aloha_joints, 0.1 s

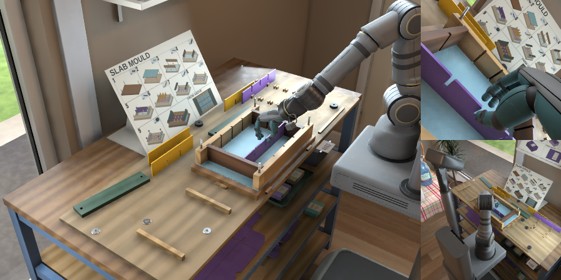R joints -29 4 21 130 -68 34 102, 378 240 92, 10 -1 -100, 99 3 10, 16, tips 13 25 104, 18 54 106, 4 54 105. Torso joints 541. Base. Camera -186 1286 879, 49 -67 -56, -81 -59 -1
[-0.498, 0.072, 0.364, 2.274, -1.195, 0.597, 1.782, 0.20, 0.013, 0.025, 0.104, 0.018, 0.054, 0.106, 0.004, 0.054, 0.105, 0.541, 0.000, 0.000, 0.000]

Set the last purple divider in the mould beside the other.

[-0.473, -0.051, 0.353, 2.227, -0.940, 0.627, 1.483, 0.20, 0.013, 0.025, 0.104, 0.018, 0.054, 0.106, 0.004, 0.054, 0.105, 0.541, 0.000, 0.000, 0.000]
